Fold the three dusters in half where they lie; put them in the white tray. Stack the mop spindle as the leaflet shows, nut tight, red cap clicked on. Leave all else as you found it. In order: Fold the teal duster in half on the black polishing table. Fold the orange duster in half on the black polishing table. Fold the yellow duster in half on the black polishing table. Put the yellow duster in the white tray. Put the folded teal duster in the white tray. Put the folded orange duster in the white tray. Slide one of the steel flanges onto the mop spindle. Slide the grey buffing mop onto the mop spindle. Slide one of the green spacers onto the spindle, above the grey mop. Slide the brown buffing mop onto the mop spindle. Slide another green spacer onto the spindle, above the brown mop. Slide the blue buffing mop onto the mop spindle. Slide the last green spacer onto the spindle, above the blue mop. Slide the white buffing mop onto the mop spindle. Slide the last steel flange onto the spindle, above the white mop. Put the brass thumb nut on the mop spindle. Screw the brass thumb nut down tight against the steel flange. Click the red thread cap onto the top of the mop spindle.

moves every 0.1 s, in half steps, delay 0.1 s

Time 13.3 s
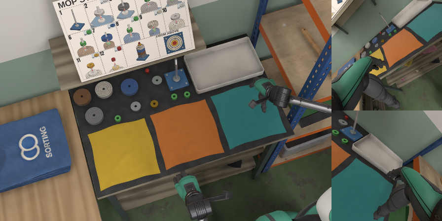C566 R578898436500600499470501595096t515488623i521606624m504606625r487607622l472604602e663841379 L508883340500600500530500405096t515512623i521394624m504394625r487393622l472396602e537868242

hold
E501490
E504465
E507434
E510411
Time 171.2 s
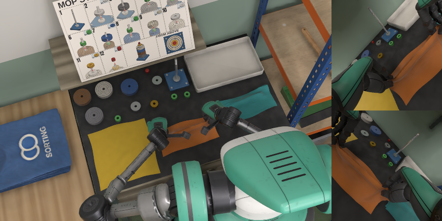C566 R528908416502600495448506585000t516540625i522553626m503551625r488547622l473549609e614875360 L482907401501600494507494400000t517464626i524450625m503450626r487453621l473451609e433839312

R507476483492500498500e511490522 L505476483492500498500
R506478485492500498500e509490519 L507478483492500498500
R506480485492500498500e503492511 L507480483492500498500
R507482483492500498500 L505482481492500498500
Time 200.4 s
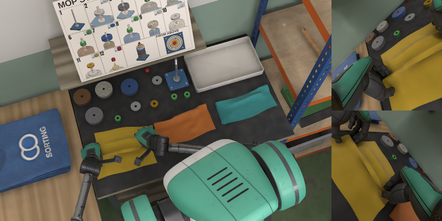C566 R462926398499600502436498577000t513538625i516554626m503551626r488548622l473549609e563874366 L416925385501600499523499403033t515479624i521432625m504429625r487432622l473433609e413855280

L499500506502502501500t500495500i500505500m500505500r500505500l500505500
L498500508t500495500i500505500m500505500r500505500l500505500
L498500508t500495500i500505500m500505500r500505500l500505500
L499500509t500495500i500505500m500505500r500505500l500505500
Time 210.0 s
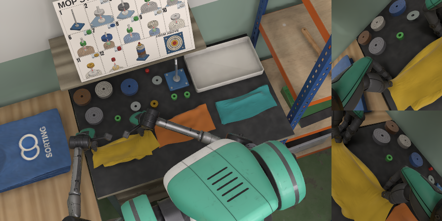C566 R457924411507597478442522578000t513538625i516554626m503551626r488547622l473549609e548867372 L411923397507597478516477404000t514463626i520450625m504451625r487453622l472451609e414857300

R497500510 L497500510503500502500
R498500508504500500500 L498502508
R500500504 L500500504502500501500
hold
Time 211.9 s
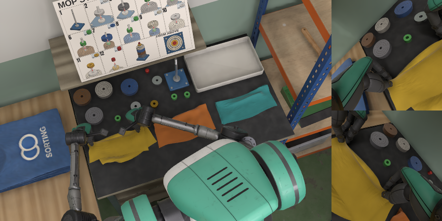C566 R453924415507598480442520579000t513538625i516554626m503551626r488547622l473549609e544862377 L407923403506598480516480403000t514463626i520450625m504451625r487453622l472451609e415857305

hold
R499502502497500501500t504521492i503484494m501495497r500501500l499502500 L499502502497498498500t503477491i500511496m500502498r500498500l500498500
R498504503494500499500t503508496i504495498m501503499r499508500l498507501e492486509 L501504503493498496500t502490496i501500499m500494500r500490501l499491501
R496504507492500498500t502494499i502509500m501512500r499520502l497517501e486480515 L500502507492500498500t501505498i501488501m500485501r500486500l499485501
R496502511492500498500t501489500i502514500m501515500r500514500l500515500e485478514 L498502511492500498500t500511499i500488500m500485501r500485500l500483500
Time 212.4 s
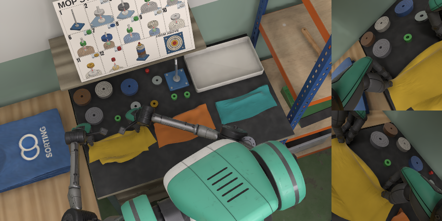C566 R453924416507597477442523578001t515538624i520553626m504554626r487552622l471554610e542859378 L407924403508597477517476404000t514463625i521449626m504447625r487447622l471446610e416857308

R497498512492500498500t500487500i501515499m500513499e484480511 L497500512492500498500t500514499i500483498m500489500r501492499l501490499
R496494514t500493500i501507499m500506499r501505498l501506499e487480511 L496494514494500499500t500508500i500490499m500495500r500492500l501494499
R495488511m500501500l501504499e493484512 L496490514498500499500t500502500i500495500r500495500l501497499
R496482511503500502500e502488513 L496484511503500502500
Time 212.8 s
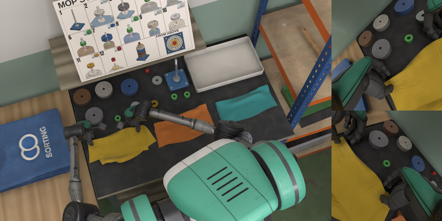C566 R452924418509596473442527577026t515526624i521568625m504568625r488566622l472568609e539855381 L406923406509596472516471406027t515474624i521432625m504433625r488434622l472432609e417856314

R499480509506502501500e511494513 L498478508508500502500i500501500l500499500
R500478504508500502500e515496514 L499476506508500502500
R501480498508500502500e518498513 L500480500508500502500
R500482496508500502500e517496510 L501482498508500502500
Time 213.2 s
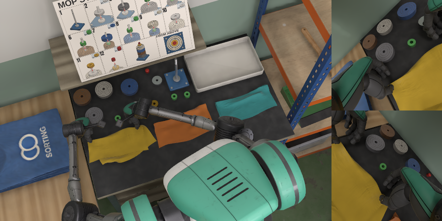C566 R451920420507597477442523579026t515526624i521568625m504567625r488568621l472570609e542854384 L405919407508597477517476404026t515474624i521433625m504433625r487432622l472430609e416855311

R503486495508500502500 L501484494508500502500
R504484493508500502500 L501484491508500502500
R504486489506500501500 L502486489508500502500
R504486486505500503500 L504484489508500502500
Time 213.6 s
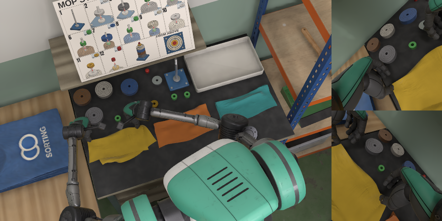C566 R452916419505598483442517580026t515526624i521568625m504567625r488568621l472570609e546855385 L406916406506598483517482403026t515474624i521433625m504433625r487432622l472430609e414855306

R505486484507500504500 L505486484506500501500
R508488484508500502500 L506488483505500503500
R507488481508500502500 L505488480507500504500
R507490481506500501500 L505488480508500502500
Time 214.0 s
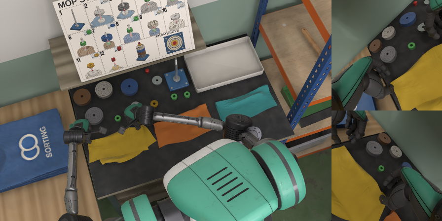C566 R453914416503599488442511581026t515526624i521568625m504567625r488568621l472570609e550857385 L407913403504599488517488402026t515474624i521433625m504433625r487432622l472430609e412855300

R507492476506500501500 L506490478506500501500
R507492476506500501500 L507492476506500501500
R509494477506500501500 L507494476506500501500
R509496477506500501500 L509494477506500501500
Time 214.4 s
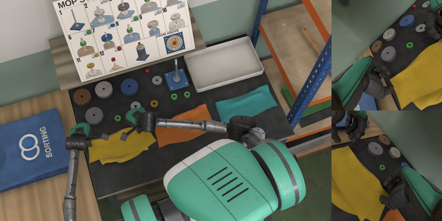C566 R454912411502600493442506581026t515526624i521568625m504567625r488568621l472570609e553859384 L408911399502600493518493402026t515474624i521433625m504433625r487432622l472430609e411853292

R506496478 L506496478503500502500
R507496481503500502500 L507496481503500502500
R504498489 L504498489
hold
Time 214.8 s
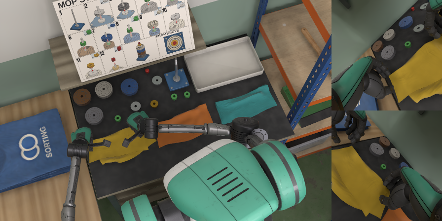C566 R456911407500600497442503581026t515526624i521568625m504567625r488568621l472570609e556860384 L409910394501600497518497402026t515474624i521433625m504433625r487432622l472430609e410852287

hold
hold
R500500496505500503500 L501500498507502500500
R499500490512500507500e512504500 L503500495515502502500
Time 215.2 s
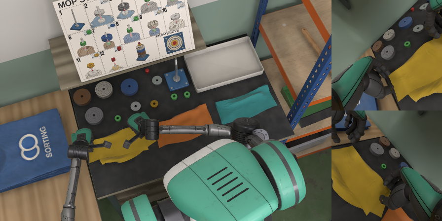C566 R456911407500600497442502581026t515526624i521568625m504567625r488568621l472570609e556861383 L409911394501600497518497402026t515474624i521433625m504433625r487432622l472430609e410852286

R501504487515500509500 L504502493519502504500e497492470
R500504488517500510500 L506504494519502504500
R500510488515500509500 L508510495519502504500
R500512488515500509500 L509514496520504502500
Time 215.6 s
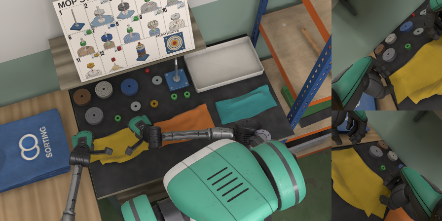C566 R455912405493599509442489581026t515526624i521568625m504567625r488568621l472570609e559863382 L410911394499599510516510402026t515474624i521433625m504433625r487432622l472430609e410851280

R501516487514500508500 L509518496517502503500
R501518487511500509500 L509518496512502503500
R503520488508500507500 L511520497511502502500
R503520490507498504500 L511522497
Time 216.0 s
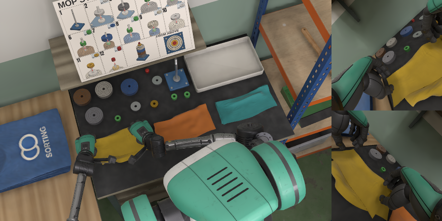C566 R455916403487598518443478579026t515526624i521568625m504567625r488568621l472570609e561866379 L412915393497598522513522403026t515474624i521433625m504433625r487432622l472430609e413853277

R502524492 L511526497503500499500
R501528494 L512528500
R501530494 L512530500
R503528495 L509528501
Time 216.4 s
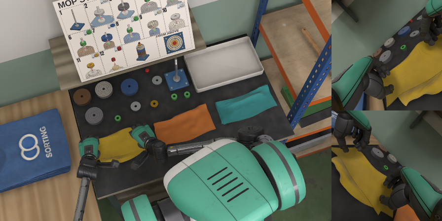C566 R456921401486597520443476578026t515526624i521568625m504567625r488568621l472570609e562867377 L415921393497597524513524404026t515474624i521433625m504433625r487432622l472430609e416857277

R501518498 L507516500
hold
L500500500
hold
